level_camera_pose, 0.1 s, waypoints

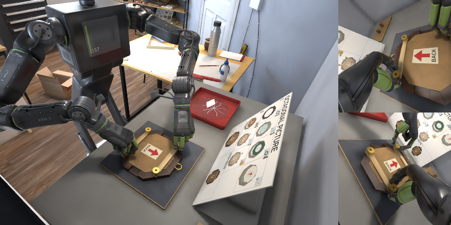R -144 576 472, -1 100 0, 100 1 -4, 27, tips 15 26 124, 24 68 126, 6 68 125, -10 40 60, -22 40 55. L 53 576 515, 0 100 1, -7 -1 100, 27, tips 14 -26 124, 24 -68 126, 6 -67 125, -10 -40 59, -22 -41 52. Base. Camera 632, 2 64 77, 100 -4 0
R464644368499600500600501496027t500500500i500500500m500500500r500500500l500500500 L513644379500600501493499600027t500500500i500500500m500500500r500500500l500500500 B500500500

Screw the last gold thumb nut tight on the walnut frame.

R464644368499600500595500532028t500499500r500501503l500501501 L513644379500600500459500591027r500500502l501501505 B500500499
